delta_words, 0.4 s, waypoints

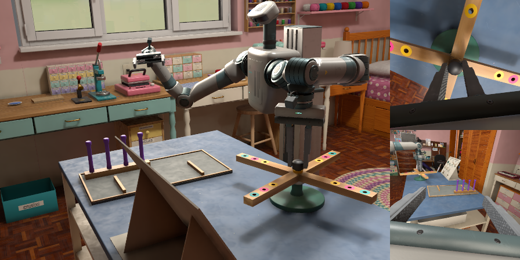R -238 256 1972, 10 10 -99, -99 5 -9, 128. L 274 430 1048, 0 100 0, -92 0 38, 31. Base. Camera 548, -1 29 96, 100 4 0

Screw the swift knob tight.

R right 0 tipaway 0 L up 1 near 1 cw 5 close 30 B500500500
